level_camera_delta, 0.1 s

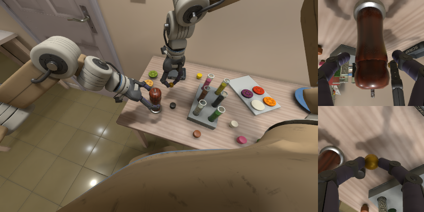R 58 376 345, 0 100 0, 88 0 48, 16, tips 0 -16 145, 0 17 146. L -19 373 262, 63 75 21, -30 -1 95, 67, tips 0 42 146, 0 -42 147. Base. Head -18 59. Camera 470, 0 86 51, 100 0 0

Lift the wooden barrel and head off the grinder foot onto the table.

R508516507501519500485t500517493i500476489 L500500500500500500501t500500500i500500500 B500500500 E500499
